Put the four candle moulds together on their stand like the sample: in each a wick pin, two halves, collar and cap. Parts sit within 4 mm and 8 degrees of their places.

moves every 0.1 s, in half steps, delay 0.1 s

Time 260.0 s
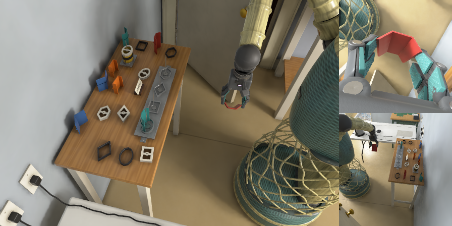C554 R571715422500600500402500522070e606593517

R500462500e500460500
R501460499e500460500
R501460499e500460500
R500460500e500460500
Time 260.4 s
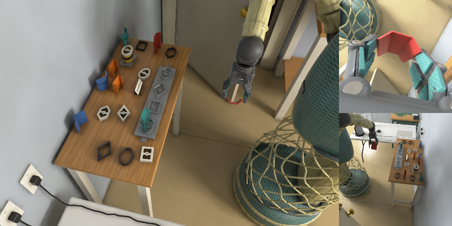C554 R571706422500600500402500522070e606584517

R500460500e499460501
R500462500e497460500
R500468500e494462497
R501476499e496468499
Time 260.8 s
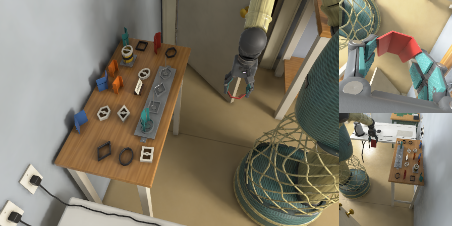C554 R571698422500600500402500522070e606576517

R500482497e499478499
R500488500e501488501
hold
R500498500
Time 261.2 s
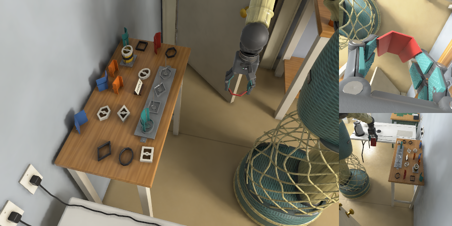C554 R571694422500600500402500522070e605571516

hold
hold
B503500502
B513500509
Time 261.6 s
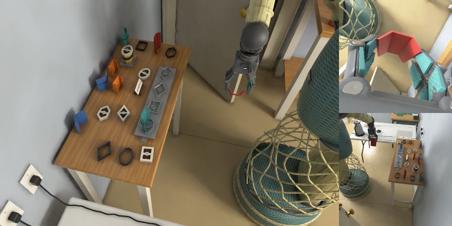C554 R571694422500600500402500522070e605571516

B526500520
B539501530
R493502499 B549502537
R497500497 B556502541
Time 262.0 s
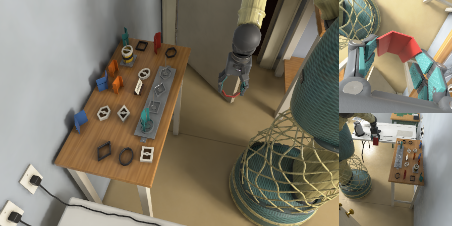C554 R561694418500600500401500517070e590571514

B560502543
B560502544
B556502541
B548502536
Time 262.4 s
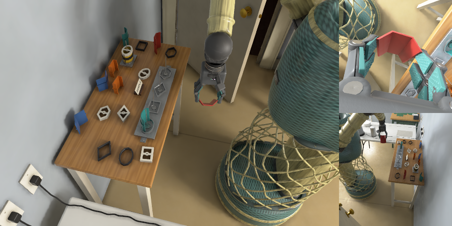C554 R537694407500600500400500504070e555571506

B537501528
R506496500499500501500 B524501517
R506496503 B511500507
hold
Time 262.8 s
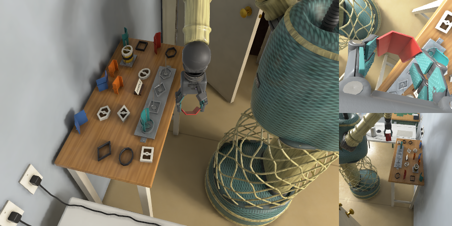C554 R523694398500600500400500496070e532571498

hold
hold
hold
R499500499
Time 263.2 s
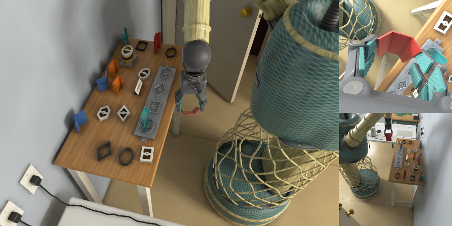C554 R523694398500600500400500496070e531571498

hold
hold
hold
R490494501497500500500
